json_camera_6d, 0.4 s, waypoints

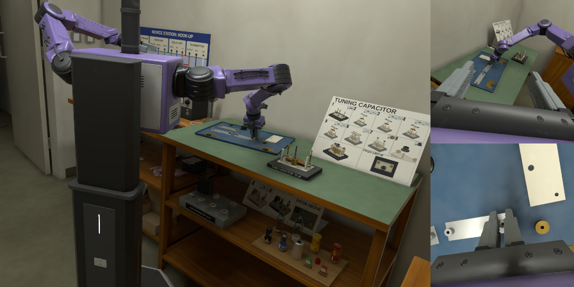R 202 -37 1666, 14 75 64, 84 25 -47, 13. L -318 -457 1601, 93 33 -14, -24 30 -92, 94. Base. Camera 511, 9 -94 -32
{"right": {"position": [0.202, -0.037, 1.666], "rotation": [0.518, -0.608, 0.602, 0.845, 0.251, -0.473], "gripper": 0.013}, "left": {"position": [-0.318, -0.457, 1.601], "rotation": [0.268, -0.894, -0.359, -0.244, 0.297, -0.923], "gripper": 0.094}, "base": [0.000, 0.000, 0.000]}

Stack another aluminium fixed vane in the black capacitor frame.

{"right": {"position": [0.207, -0.058, 1.655], "rotation": [0.518, -0.608, 0.602, 0.845, 0.252, -0.472], "gripper": 0.000}, "left": {"position": [-0.318, -0.457, 1.601], "rotation": [0.267, -0.894, -0.359, -0.244, 0.298, -0.923], "gripper": 0.094}, "base": [0.000, 0.000, 0.000]}
